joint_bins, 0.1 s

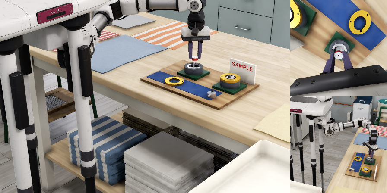R joints -24 102 83 97 78 96 62, 707 -221 97, 1 1 -100, -69 72 0, 24. Torso joints 627. Base. Camera -890 -1227 834, 70 56 -44, 62 -79 -1

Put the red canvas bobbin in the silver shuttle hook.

128 128 128 128 128 128 128 39 128 128 128 128
